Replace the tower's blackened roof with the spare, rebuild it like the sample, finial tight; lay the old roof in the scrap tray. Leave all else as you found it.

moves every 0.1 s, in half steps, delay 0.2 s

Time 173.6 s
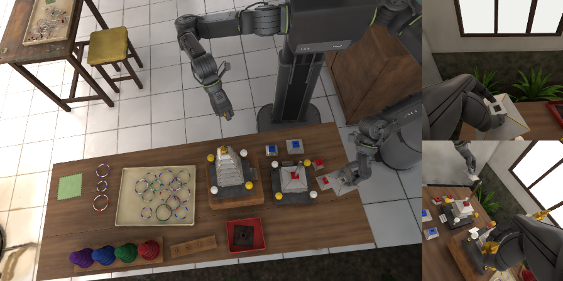C564 R485721386500600500545500411018t512524604i520554605m505555605r491536547l482535543e451700473 L585745328440576477465501594012t513478604i513445605m506462553r491464547l482465543e669704396

Re499498497 L419386551500530500500e472436480
L407402550500530500500e458442472
L395420542500528500500e444456470
L391454531499526502500e426474468
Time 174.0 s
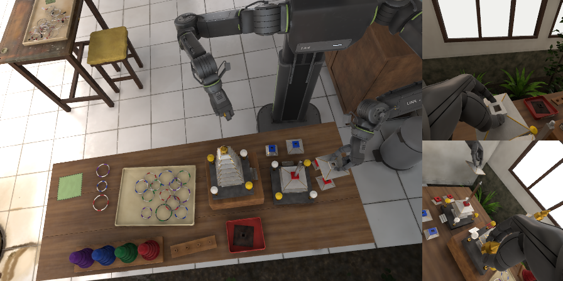C564 R485722386500600500545500411018t512524604i520554605m505555605r491536547l482535543e451699473 L573727336437577487480500598012t513478604i513445605m506462553r491464547l482465543e667693394

L397496519499522502500e422496469
L418530506499516502500
L446544502
L473540501
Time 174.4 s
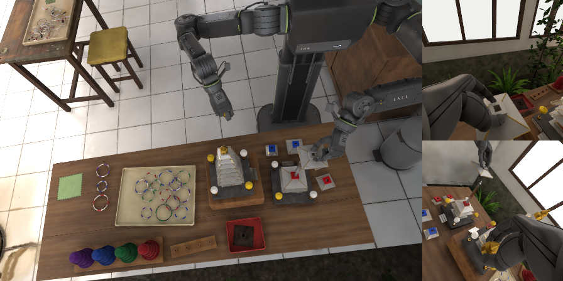C564 R485722386500600500545500411018t512524604i520554605m505555605r491536547l482535543e451700473 L556721341436577496494500600012t513478604i513445605m506462553r491464547l482465543e657688389

L490524502
hold
L501500503500500500500
hold
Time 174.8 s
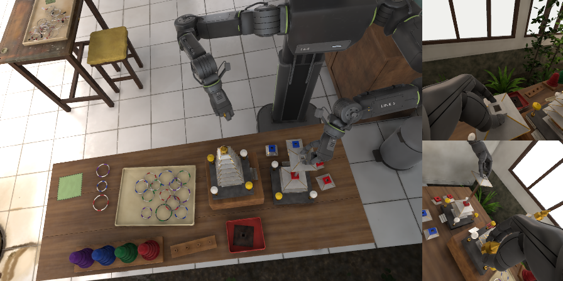C564 R485721386500600500545500411018t512524604i520554605m505555605r491536547l482535543e450700473 L550727341436576498497500600012t513478604i513445605m506462553r491464547l482465543e651692387

hold
L504502500502502501500
L504508500503502503500
L504518500
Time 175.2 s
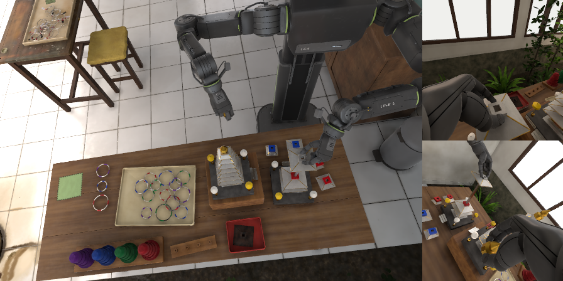C564 R485722386500600500545500411018t512524604i520554605m505555605r491536547l482535543e451700473 L550727341436577498497500600012t513478604i513445605m506462553r491464547l482465543e651692387

L504526502
L504532502
L503538503
L501552503
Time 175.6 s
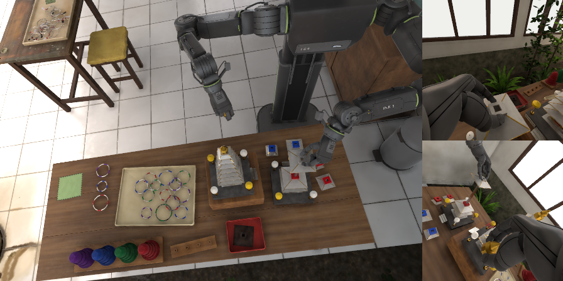C564 R485721386500600500545500411018t512524604i520554605m505555605r491536547l482535543e450700473 L550730341435576499498499600012t513478604i513445605m506462553r491464547l482465543e651694388

L501570503e492540503
L503586503e493548506
L503598503e488558508
L503606503e486566511
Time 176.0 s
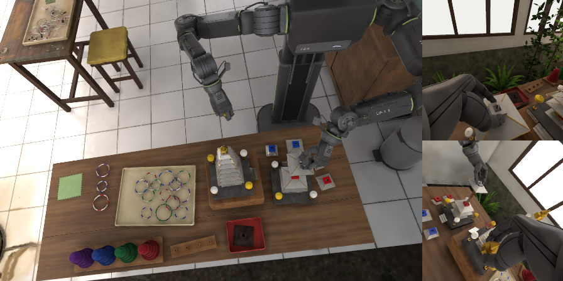C564 R485721386500600500545500411018t512524604i520554605m505555605r491536547l482535543e450700473 L550739341435576499498499600012t513478604i513445605m506462553r491464547l482465543e651699388

L503608503e483566512
L503608503e483564514
L503602503e482562516
L503582503e483550514
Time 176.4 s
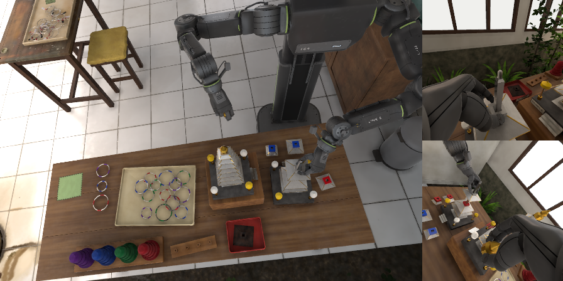C564 R485721386500600500545500411018t512524604i520554605m505555605r491536547l482535543e451700473 L550756341435576500498499600012t513479604i513445605m506462553r491464547l482465543e649708390

L503560503t501490498i501509498
L503534503t500496499i500503499
L503518503t500501500i500499500
hold
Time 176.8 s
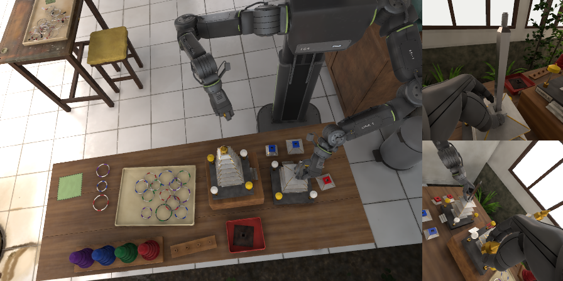C564 R485721386500600500545500411018t512524604i520554605m505555605r491536547l482535543e451700473 L550769341435576500498499600013t513479604i513444605m506462553r491464547l482465543e647717392

Lt501502500i501499500
Lt500502500i500498500
Lt500506500i500494500m500500501r500501501l500501501
Lt500508500i500490500m500501505
Lt500507500i500492500m500500505r500501505l501502504
